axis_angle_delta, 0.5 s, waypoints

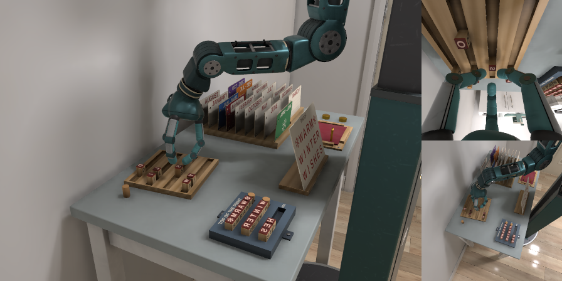R 303 279 60, -11 39 -91, -96 21 20, 24, tips 0 -21 153, 17 10 152, -17 10 152. Base. Camera -238 854 472, 55 -72 -43, -80 -60 -1

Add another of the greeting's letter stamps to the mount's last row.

position: -0.1 0.0 -1.8; rotation: -0.08 0.02 1.00 0.8; gripper: 2.4; thumb: 0.0 0.0 0.0; index: 0.0 0.0 0.0; middle: 0.0 0.0 0.0
base: 0.0 0.0 0.0
